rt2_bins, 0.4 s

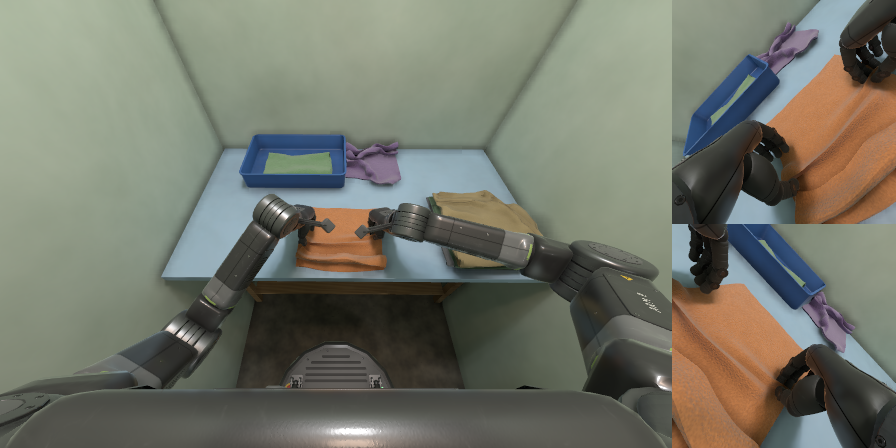R 460 -120 16, -1 0 -100, 97 23 -1, 1, tips 16 43 122, 20 59 125, 4 59 125, -13 54 122, -27 56 109. L 449 85 39, -5 1 -100, -98 21 5, 40, tips 15 -19 125, 21 -74 125, 4 -74 126, -13 -75 122, -27 -77 109. Base. Head 0 52. Camera 79 0 592, 59 0 -80, 0 -100 0

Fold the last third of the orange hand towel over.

0 128 128 128 128 128 128 255 128 128 128 128 128 128 128 128 128 128 128 128 128 128 128 128 130 118 130 138 128 147 128 128 128 128 128 128 128 128 128 128 128 128 128 128 128 128 128 128 128 128
